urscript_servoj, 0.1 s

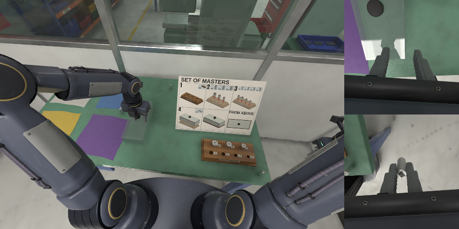R joints 14 21 -48 95 7 53 -61, 302 -557 1001, 0 0 -100, 0 -100 0, 15. L joints 4 23 14 111 -31 54 20, 416 191 1009, 0 -1 -100, -16 -99 1, 40. Torso joints 576. Base. Head 5 54. Camera 45 5 1580, 58 5 -81, 9 -100 0
servoj([0.2504, 0.3719, -0.8379, 1.6565, 0.1168, 0.9302, -1.0626]) # right
rq_move(221) # right
servoj([0.0781, 0.4067, 0.2468, 1.9347, -0.5471, 0.9398, 0.3446]) # left
rq_move(163) # left
set_torso([0.576])
set_base([0.000, 0.000, 0.0000])
set_head([0.0860, 0.9437])

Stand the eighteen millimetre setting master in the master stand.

servoj([0.2495, 0.3709, -0.8385, 1.6569, 0.1158, 0.9304, -1.0619]) # right
rq_move(238) # right
servoj([0.1423, 0.4470, 0.2091, 1.8229, -0.5414, 0.9704, 0.2765]) # left
set_base([0.000, 0.000, 0.0001])
set_head([0.0831, 0.9428])
